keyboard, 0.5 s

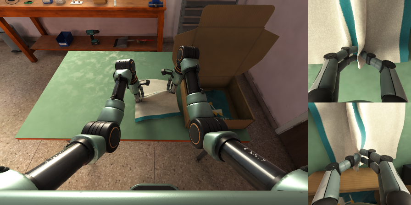R 89 576 496, -21 98 5, 3 -4 100, 0, tips 0 -8 143, 12 8 145, -12 9 145. L -77 637 481, 21 98 0, -1 0 -100, 6, tips 0 11 142, 12 -12 145, -12 -12 145. Base. Head 0 54. Camera 663, 0 81 58, 100 0 0

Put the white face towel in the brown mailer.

L> s3 x6 thumb 0 -18 -11 index 0 16 -7 middle 0 16 -8
